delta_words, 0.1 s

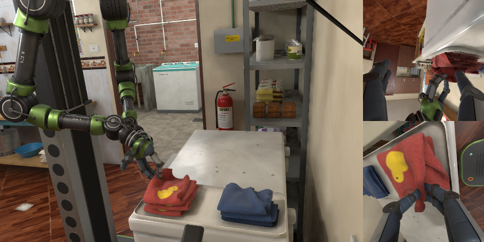R -134 501 935, 37 92 -9, -81 37 46, 0, tips 0 -10 147, 12 5 148, -12 6 147. L -216 520 1068, -5 47 -88, 100 0 -5, 126, tips 0 75 145, 12 -74 147, -12 -74 147. Base. Camera 598, -3 30 95, 100 9 0

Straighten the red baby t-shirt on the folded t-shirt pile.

R right 3 up 11 near 4 tipaway 2 cw 1 tipleft 2t500513495i500490495m500491496 L right 0t500500500i500500500m500500500 B500500500
